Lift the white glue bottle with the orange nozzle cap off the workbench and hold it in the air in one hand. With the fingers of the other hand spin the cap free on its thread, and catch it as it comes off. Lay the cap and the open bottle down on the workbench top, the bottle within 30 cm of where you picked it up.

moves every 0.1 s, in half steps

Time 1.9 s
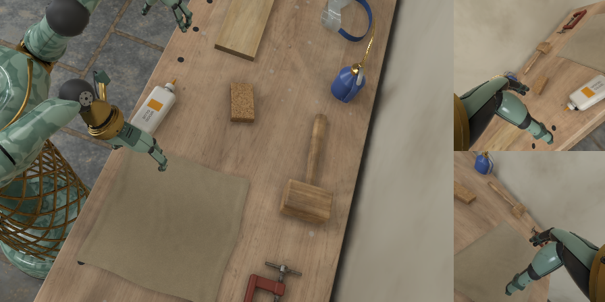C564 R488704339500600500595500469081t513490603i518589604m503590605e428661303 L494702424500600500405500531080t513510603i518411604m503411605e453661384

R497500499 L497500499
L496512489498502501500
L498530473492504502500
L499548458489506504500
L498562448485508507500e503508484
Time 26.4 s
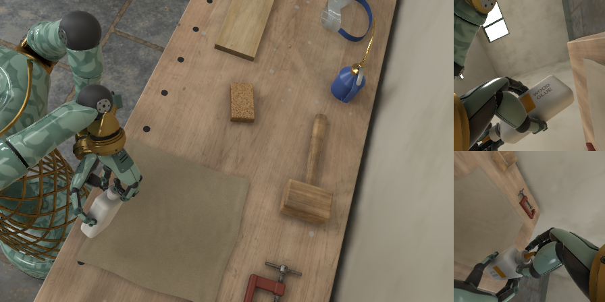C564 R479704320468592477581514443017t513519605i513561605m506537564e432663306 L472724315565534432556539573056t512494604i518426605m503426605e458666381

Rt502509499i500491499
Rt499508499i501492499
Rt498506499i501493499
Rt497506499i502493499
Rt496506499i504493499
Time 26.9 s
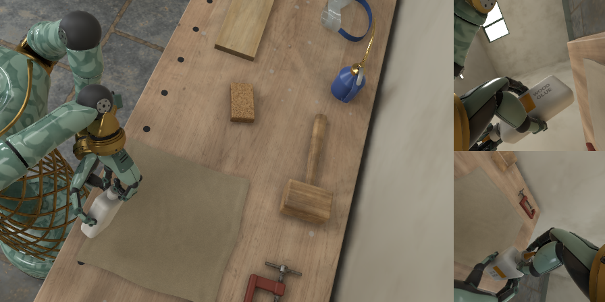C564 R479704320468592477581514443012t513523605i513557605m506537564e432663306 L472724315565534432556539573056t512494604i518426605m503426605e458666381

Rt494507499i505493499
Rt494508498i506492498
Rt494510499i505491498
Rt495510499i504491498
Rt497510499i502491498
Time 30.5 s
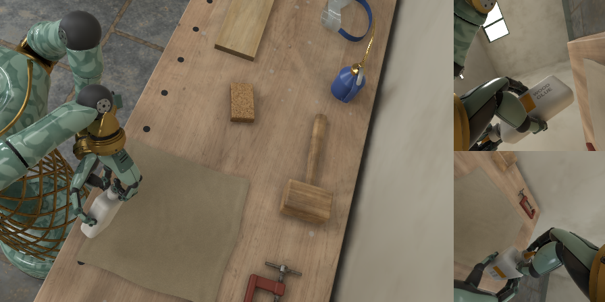C564 R479704320468592477581514443012t514522604i512557605m506537564e432663306 L472724315565534432556539573056t513494604i518426605m503426605e458666381

hold
Rt498506499i501494499
Ri502494499
Rt497506499
Ri502494499
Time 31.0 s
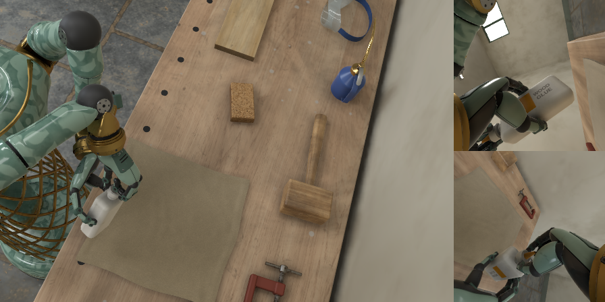C564 R479704320468592477581514443011t513523605i514557605m506537564e432663306 L472724315565534432556539573056t513494604i518426605m503426605e458666381

Ri502493499
hold
Rt498506498i502493498
Rt498499500i501500500
Rt498496500i501503500
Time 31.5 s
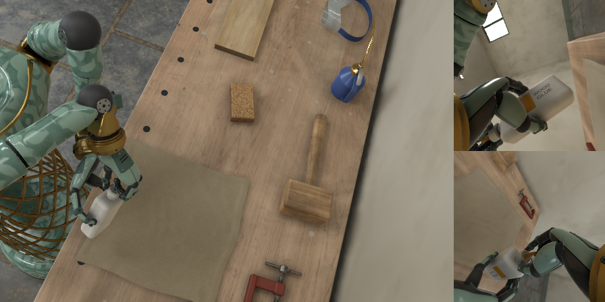C564 R479704320468592477581514443012t511522605i516557606m506537564e432663306 L472724315565534432556539573056t513494604i518426605m503426605e458666381

Rt498495500i501505500
Rt500496500i500504500
Rt502498500i498502500
Rt504499500i496501500
Rt505500500
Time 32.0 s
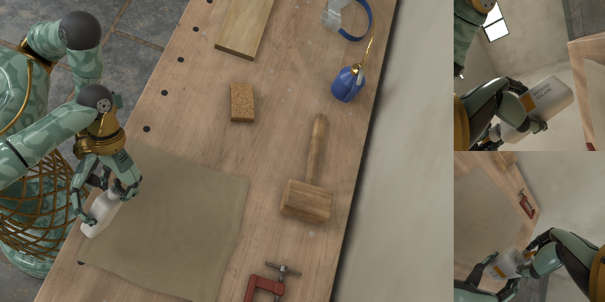C564 R479704320468592477581514443019t512518605i514561606m506537564e432663306 L472724315565534432556539573056t513494604i518426605m503426605e458666381

Rt504502499i498498499
Rt502505499i500495499
Rt500508499i500491499
Rt500509499i501491499
Rt498507499
hold
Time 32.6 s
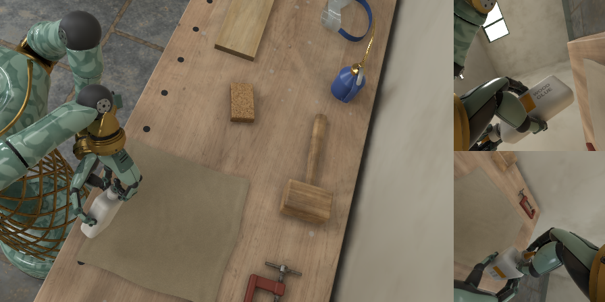C564 R479704320468592477581514443012t514523604i513557605m506537564e432663306 L472724315565534432556539573056t513494604i518426605m503426605e458666381

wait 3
Rt498506499
Ri502494499
hold
hold
Rt499497500i500502500
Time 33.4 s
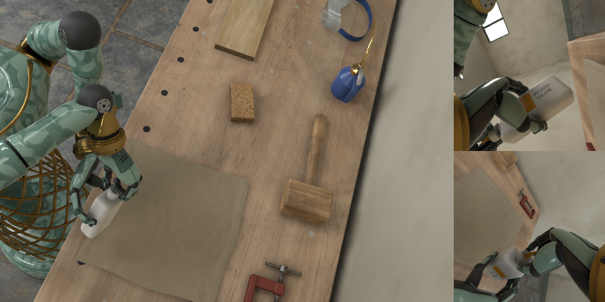C564 R479704320468592477581514443011t513523604i514557605m506537564e432663306 L472724315565534432556539573056t513494604i518426605m503426605e458666381

Rt500495500i500504500
hold
Ri499503500
Rt501498500i498501500
Rt502499500
Rt502501500i499499500
Rt501504500i500496500
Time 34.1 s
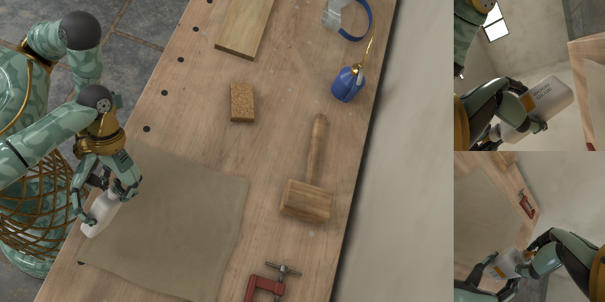C564 R479704320468592477581514443018t514518604i512561605m506537564e432663306 L472724315565534432556539573056t513494604i518426605m503426605e458666381

Rt501507499i501493499
Rt500509499i501491499
Rt498507499
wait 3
Ri501494498
hold
hold
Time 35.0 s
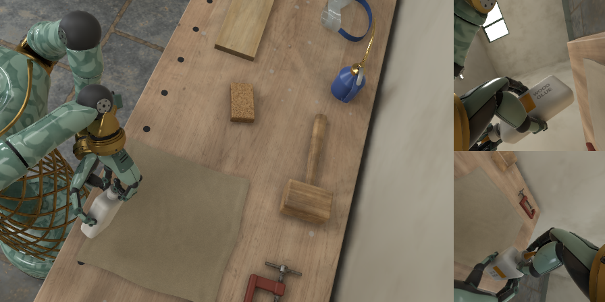C564 R479704320468592477581514443012t513523604i513557605m506537564e432663306 L472724315565534432556539573056t513494604i518426605m503426605e458666381

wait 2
Rt500505499i501495499
Rt500500499i501500500
Rt500496500i500504500
Rt500495500i500504500
hold
Ri500502500
Rt499499500
Rt499500500
hold
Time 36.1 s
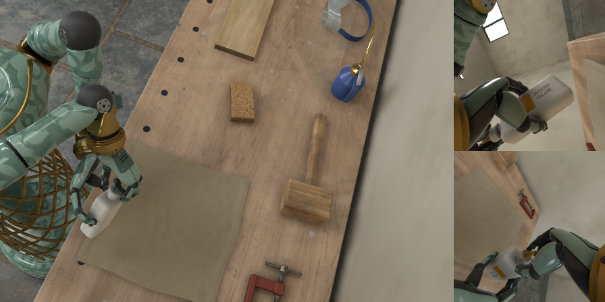C564 R479704320468592477581514443019t513518604i513562605m506537563e432663306 L472724315565534432556539573056t513494604i518426605m503426605e458666381

Rm500500499
hold
Rt500498500i500502500
R499500503
R499498504498500501500
R499498504
Rt500499500
Rm499500499
hold
Rt500505500i500496500
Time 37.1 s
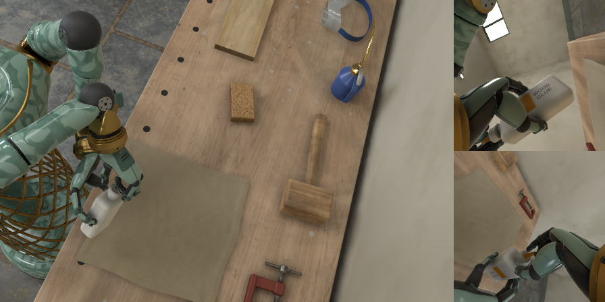C564 R479704321467592476581514443022t513516604i513564605m505537563e432663307 L472724315565534432556539573056t513494604i517426605m503426605e458666381

hold
Ri500496500
Rt500504500i500496500
Rt500504500i500496500
Rt500504500i500496500
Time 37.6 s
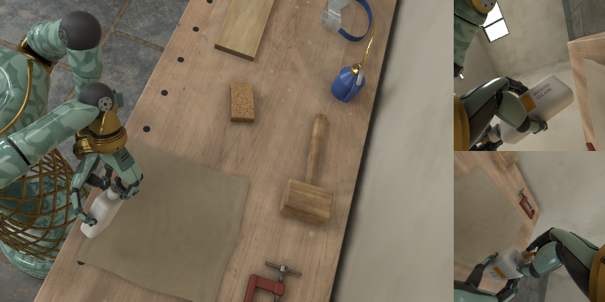C564 R479704321467592476581514443013t513522605i513558605m505537562e432663307 L472724315565534432556539573056t513494604i517426605m503426605e458666381

Rt500502500i500498500
Rt500503499i500497499
Rm501500497
Rt500505499i500495499
hold
Rm500500497
hold
Rm500500497
hold
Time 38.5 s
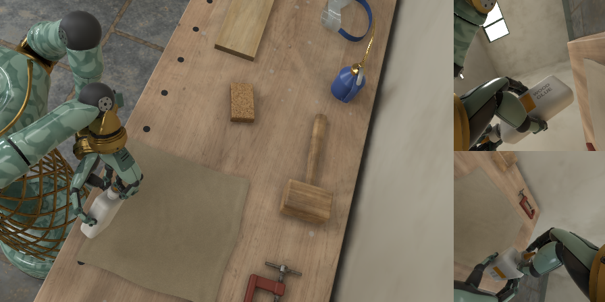C564 R479704321467592476581514443012t512523604i513557605m506537557e432663307 L472724315565534432556539573056t513494604i517426605m503426605e458666381

hold
Ri501495499
Rt501504499i501496499
hold
Rm500500501
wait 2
R496500501501498502500
R496500501505488503500
R498500501508476506500
R498500501509472508500
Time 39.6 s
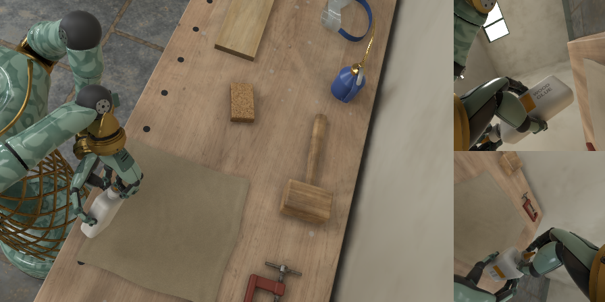C564 R479704321467591476585518451012t514523604i513557605m506537557e432664304 L472724316565534432556539573056t513494604i517426605m503426605e458666381

R498500501511472507500
R496500501511472507500
R497500503511472507500
R499500503511472507500
R499500503509472508500
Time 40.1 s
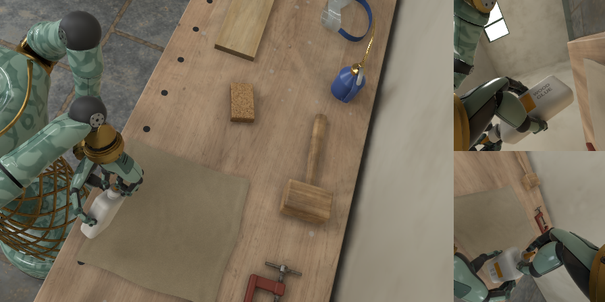C564 R479704320467592477593528477012t514523604i513557605m506537557e432665297 L472724315565534432556539573056t513494604i517426605m503426605e458666381

R496500501509472508500t498504499 Lt500465493m501513497
R496500501511472507500
R499500503511472507500
R499500503511472507500
R499500503511472507500
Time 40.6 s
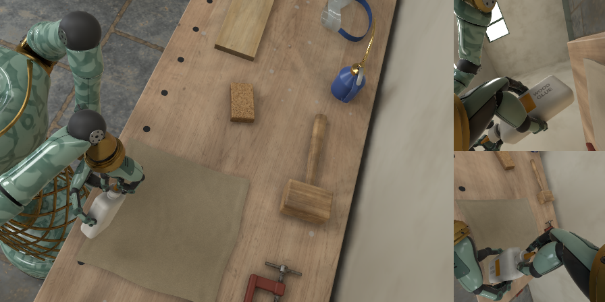C564 R479704320467592477594535506012t513523604i513557605m506537557e432668292 L472724315565534432556539573056t513495604i517426605m504426605e458666381

R497500503509472508500
R497500503508476506500
R499500503505486503500
hold
R497500503
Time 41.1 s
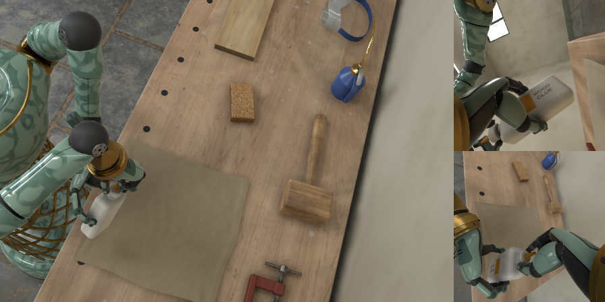C564 R479704320467592476590538523012t513523604i513557605m506537557e433670290 L472724315565534432556539573056t513495604i517426605m504426605e458666381

R497500503500500500500
Rt500503500i500497500
Rt500501500i500499500
Rt500499500i500501500
Rt500498500i500502500
Rt500496500i500504500
hold
Ri500501500
hold
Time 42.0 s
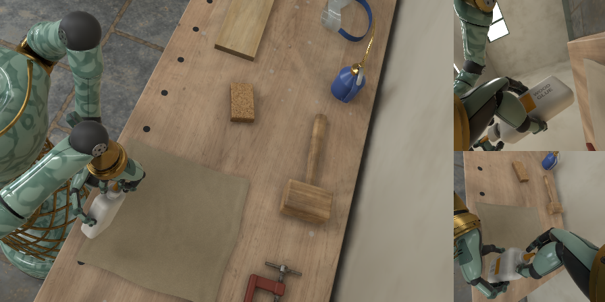C564 R479704320467592477590538523018t513518605i513561605m506537557e433670290 L472724315565534432556539573056t513495604i518426605m504426605e458666381

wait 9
R499500504
hold
R497500503
hold
hold
R499500503494514496500
